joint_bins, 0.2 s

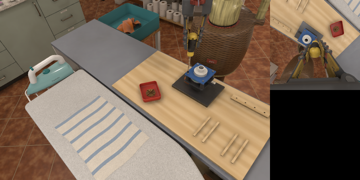R joints 9 1 23 92 1 64 155, 550 -75 288, 0 1 -100, 28 -96 -1, 31. Torso joints 243. Camera 1192 33 747, -56 -35 -75, -41 90 -12

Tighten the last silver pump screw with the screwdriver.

128 127 128 128 128 128 130 42 128
